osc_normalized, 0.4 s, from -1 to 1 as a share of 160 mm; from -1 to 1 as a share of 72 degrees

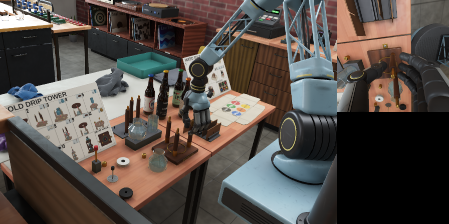R 553 -134 128, 0 0 -100, -99 12 0, 29, tips 0 -28 176, 30 25 178, 0 25 178, -30 24 178. Base. Camera -95 791 772, 58 -67 -46, -72 -69 10

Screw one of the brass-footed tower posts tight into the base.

[-0.004, -0.001, -0.005, 0.000, 0.000, 0.000, 0.97, 0.000, 0.023, -0.006, 0.000, -0.014, 0.000, 0.000, -0.013, -0.004, 0.000, -0.022, -0.006, 0.000, 0.000, 0.000]
